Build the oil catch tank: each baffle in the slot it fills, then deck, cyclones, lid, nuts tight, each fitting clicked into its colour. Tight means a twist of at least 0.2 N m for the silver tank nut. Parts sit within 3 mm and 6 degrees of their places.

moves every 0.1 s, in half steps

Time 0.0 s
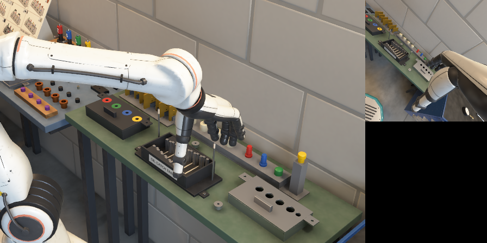C533 R510684503500600500558500582137t521485675i530648677m506649678r482650673l460647646e392617470

hold
B502504500
B508513500
B516526500
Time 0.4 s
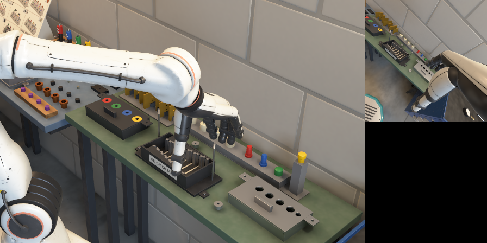C533 R509684506500600501558499582137t521484675i530648677m506649678r482650673l460647646e391617472

B524537500
B528545500
B530548500
B529547500
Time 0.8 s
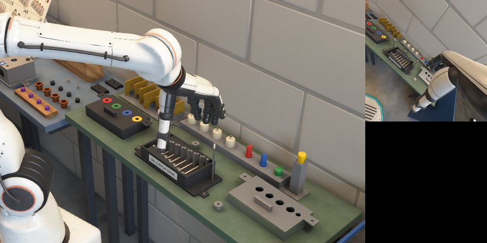C533 R500684528500600500558500582137t521484675i530648677m506649678r482650673l460647646e383617492

B527542500
B522534500
B514523500
B506510500
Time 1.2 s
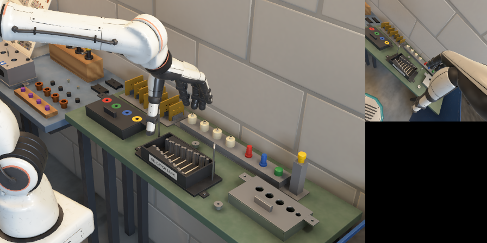C533 R494684543500600500558500582137t521484675i530648677m506649678r482650673l460647646e376617509

hold
hold
hold
hold
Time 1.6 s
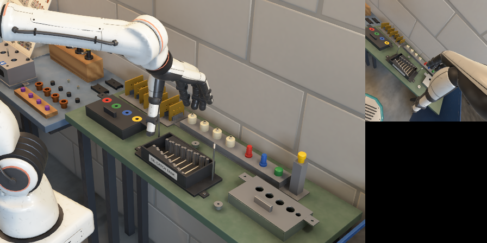C533 R494684542500600500558500582137t521484675i530648677m506649678r482650673l460647646e376617509

hold
hold
hold
R500506500e500506500
R500516500e500516500
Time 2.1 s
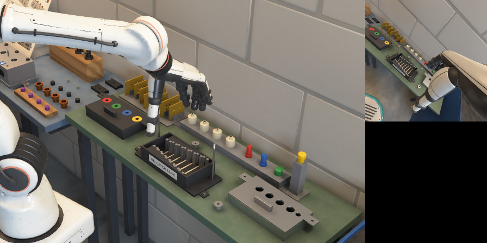C533 R494685542500600500558500582137t521484675i530648677m506649678r482650673l460647646e376617509

R500518500e500520500
R500510500
hold
hold
hold
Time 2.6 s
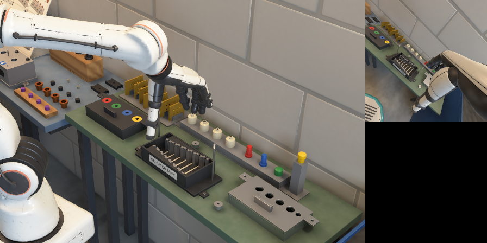C533 R494687542500600500558500582137t521484675i530648677m506649678r482650673l460647646e376620509

hold
Ri499500500m500493500r500499500
Ri496500500m500459494r500474501l501492504
Ri494500500m501425465r501432485l504456508
Ri493500499m503430440r503414443l509417484
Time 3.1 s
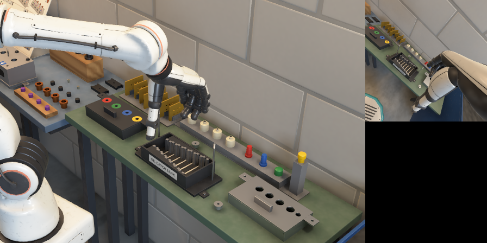C533 R494687542500600500558500582111t521484675i525648677m505584655r483595665l463614655e376619509

Rm504462440r503443429l509422443
Rm502489465r502480449l506461434
Rl501494463
Rm500499496l499503489
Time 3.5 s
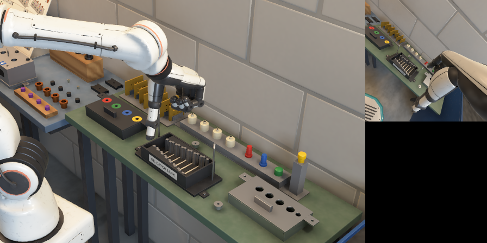C533 R494687542500600500558500582097t521484675i521643678m509562606r485556601l470554589e376620509

Rt500502500i500499500r500501493l500501495
R500496500t500507501i500494500
R500494500t500509501i500492500
Rt500508501i500499499
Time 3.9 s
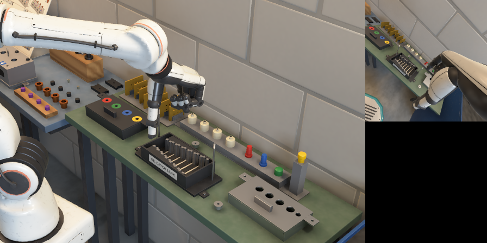C533 R494687542500600500558500582085t522493676i522635679m509562605r486557594l469555584e376620509

Rt500507500i500498499
Rt500503501i500498500
Rt500514502i500485502m500500497r500500497l501500498
Rt500502500i499500500m500499500r500500499l501500500
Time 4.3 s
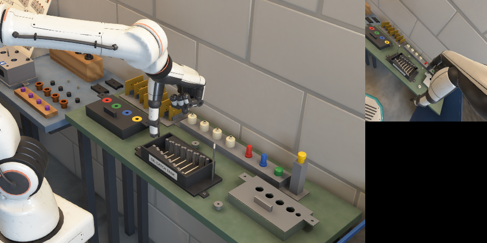C533 R494687542500600500558500582070t522503678i522627679m509562604r486557593l470555583e376620509

Ri500504499m500500501
Rr500500501
Rl500500501
hold
hold
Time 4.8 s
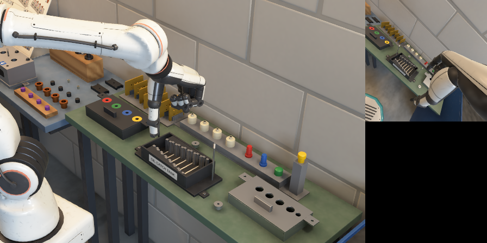C533 R494687542500600500558500582078t522499677i522634678m509562606r486557594l470555584e376620509

R505502510
R510508522
R516518543499502498500
R523528561497502495500
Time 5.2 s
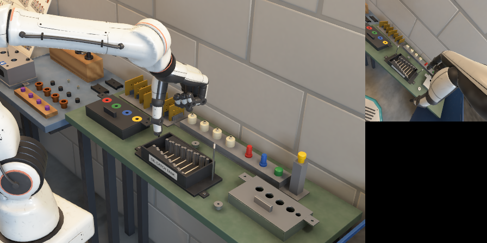C533 R497690549501600499558500581078t522499677i522634678m509562606r486557594l470555585e378619507

R526534581495502494500
R527536592496504493500
R520538598498504493500
R511538602498504491500
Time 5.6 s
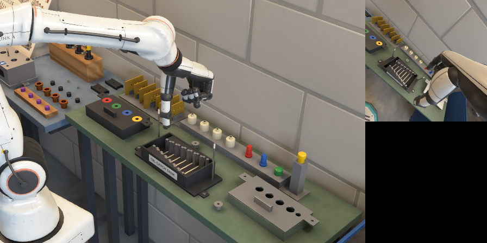C533 R502698569503600495561503580078t522499677i522634678m509562606r486557594l470555585e389616504

R502538603498504491500
R494536603497502489500
R486534602497502489500
R479532604498504491500
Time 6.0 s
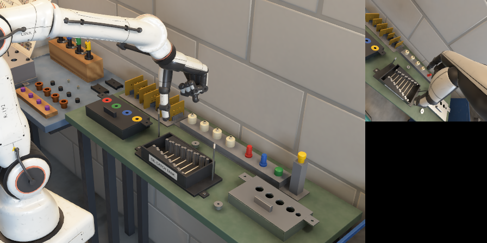C533 R500706591509599490563503578078t522499677i522634678m509562606r486557594l470555585e399615505

R475532603498504491500
R474532601497504491500
R473532603497504491500
R474532601498502491500
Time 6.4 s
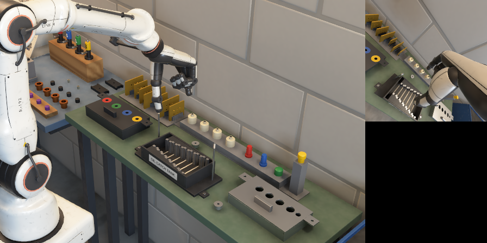C533 R495713613514598485566502575078t522499677i522634678m509562606r486557594l470555585e409615514

R474532601498502493500
R474532601496504493500
R474534601496504493500
R474534599496504493500
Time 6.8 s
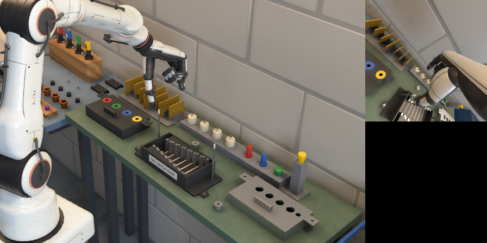C533 R489721635518596480569502573078t522499677i522634678m509562606r486557594l470555585e416618531

R476532599497502491500
R476532599497502491500
R476532599496504493500
R476532599496504493500
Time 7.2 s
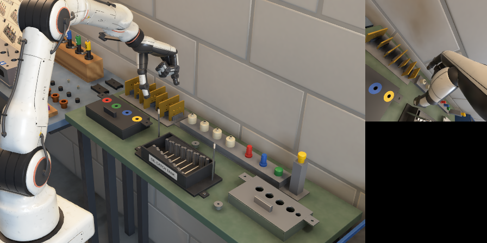C533 R485727654522594476571502571078t522499677i522634678m509562606r486557594l470555585e420626552

R474532599496504493500
R474532599496504493500
R478530594497502491500
R480530586497502491500
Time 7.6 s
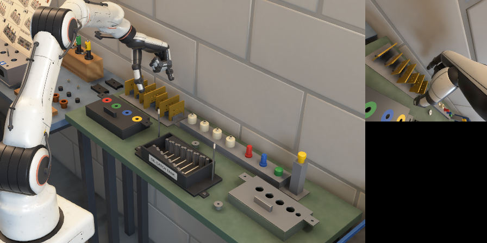C533 R479735678527592470574501568078t522499677i522634678m509562606r486557594l470555585e420642572

R485528564
R489528543501500496500
R496524520
R498522506
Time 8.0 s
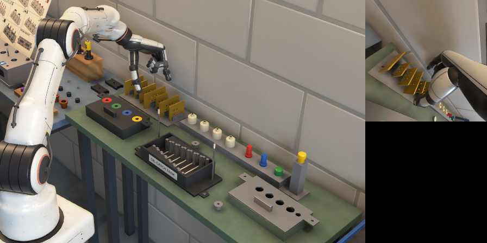C533 R477741687528591469574500567078t522499677i522634678m509562606r486557594l470555585e419654582

R501514498
R501504496500500500500
hold
R501498498
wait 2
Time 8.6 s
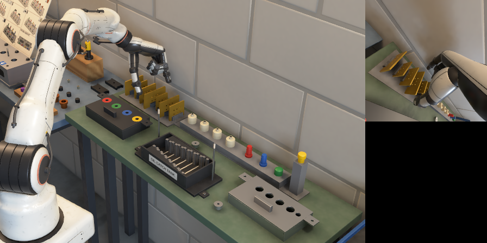C533 R477743687528591469574500567078t522499677i522634678m509562606r486557594l470555585e419655583

hold
hold
R501496496
R502494494
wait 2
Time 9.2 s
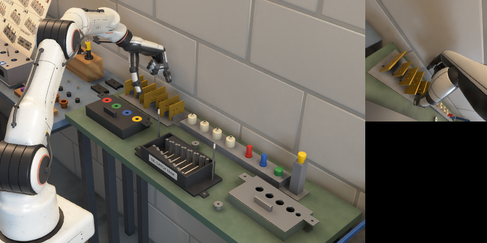C533 R477742686529591469574500567078t522499677i522634678m509562606r486557594l470555585e419654582

hold
R501504496
R501512496
R499520496
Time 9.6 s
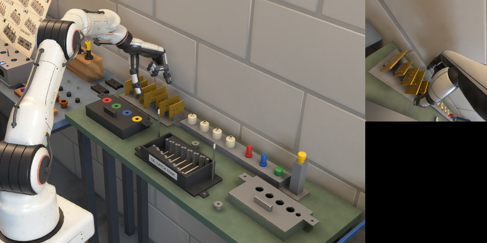C533 R477745686528591469574500567078t522499677i522634678m509562606r486557594l470555585e419654583

R499520496502500501500
R501518496
R501512496
R501506496
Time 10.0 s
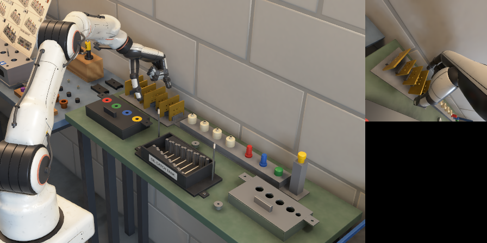C533 R477749686528591469574500567078t522499677i522634678m509562606r486557594l470555585e420655583

hold
R501498496
Rt500505500i500493500
Rt500511500i500488500
Rt500503500i500496500m500500499
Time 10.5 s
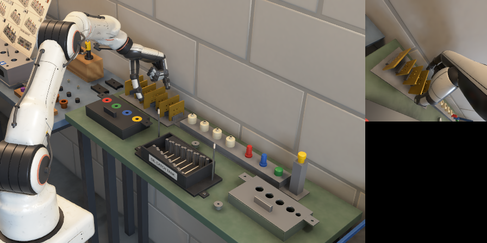C533 R477749686528591469574500567069t522504677i522628678m509562606r486557594l470555585e420655583

Rt500509501i500492501m500500497r500501497l501501497
Rt500515501i501486501m500499495r500500496l501501496
Rt500519500i501482500m500500495r500500496
Rm500500495r500500496l501501496
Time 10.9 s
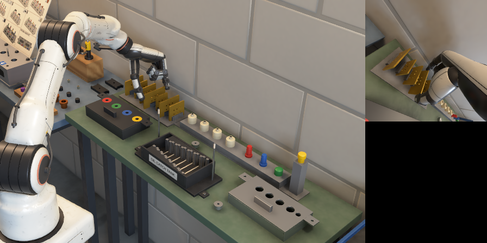C533 R477749686528591469574500567065t522507677i522625678m509562600r486557590l470556581e420655583

Rt501519499i501482500m500500496r500500496
Rm500500496r500501496l501501497
Rm500500496r500501496l500501497
Rm500500496r500501496l500501497
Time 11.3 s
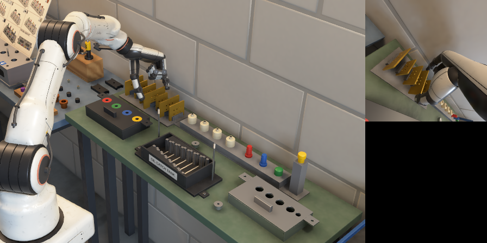C533 R477749686528591469574499567065t522508677i522625678m509562594r486558584l470558576e420655583

Rm500500496r500501496l500501497
Rm500501496r500501497l500501497
R501492498
R501482498m500502498r499502498
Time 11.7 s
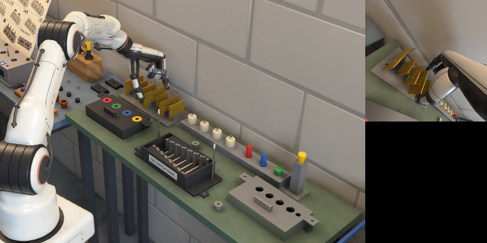C533 R477748686528591469574500567065t522508677i522625678m509563590r486559581l469559573e420655583

R501464496
R502446494
R503436490
R507438483
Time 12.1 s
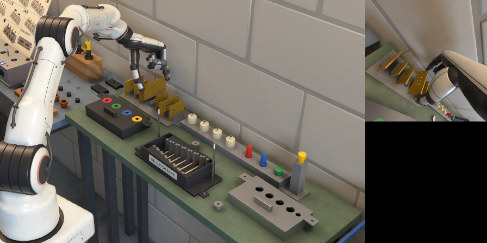C533 R477737685528591470574499567066t522508677i522625678m509564589r486560580l469559573e419651580

R516446469
R527454454
R536466436
R545480420
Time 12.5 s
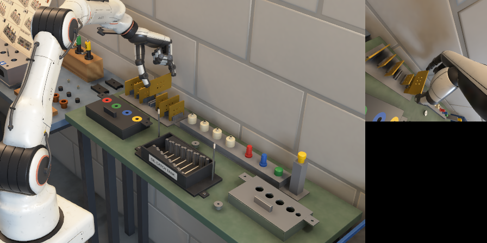C533 R484729674528591470574499567066t522508677i522625678m509564589r486560580l469559573e420642572

R551492409
R551496407
R550496404
R547496401
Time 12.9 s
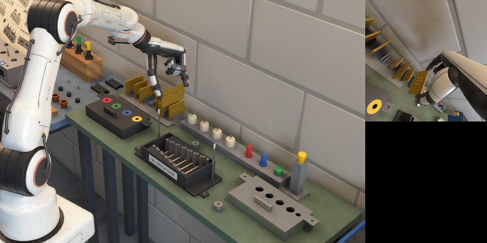C533 R495729654529591470574499567066t522508677i522625678m509564589r486560580l469559573e423631558

R543496400
R538496401
R533496399
R529498398
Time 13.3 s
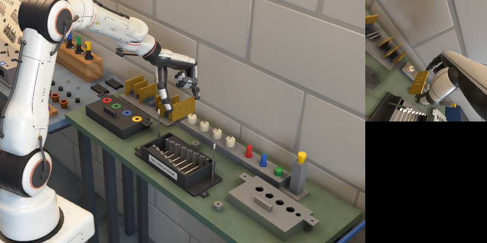C533 R504729632529591470574499567066t522508677i522625678m509564589r486560580l469559573e422623544

R523498396
R519498395
R515496394
R511496395
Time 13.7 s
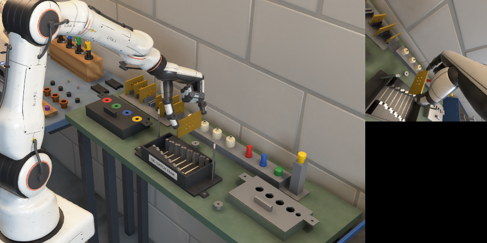C533 R508729609529591470574499567066t522508677i522625678m509564589r486560580l469559573e419618530

R509496394498500501500
R507498394
R506498404
R504498420
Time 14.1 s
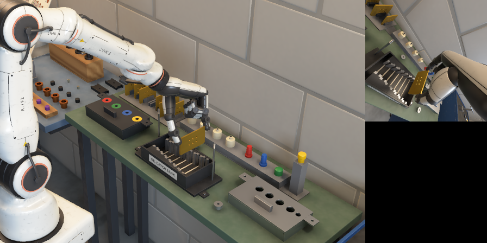C533 R510729587528591470573499568066t522508677i522625678m509564589r486560580l469559573e411615517

R503506440
R503518463
R501526482
R500526494
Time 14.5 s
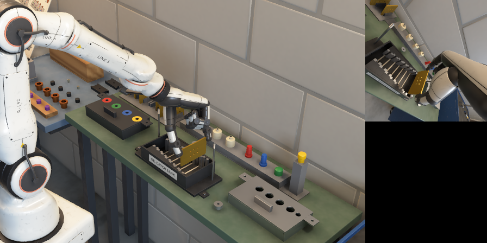C533 R511733580528591469574500568066t522508677i522625678m509564589r486560580l469559573e410615514

R499520498
R498508499
R500500500
hold
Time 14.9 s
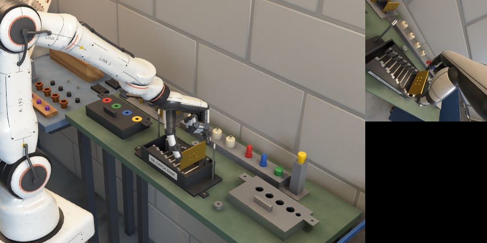C533 R511735580528591469574500568066t522508677i522625678m509564589r486560580l469559573e411615515

hold
hold
hold
R498498499
R498500501
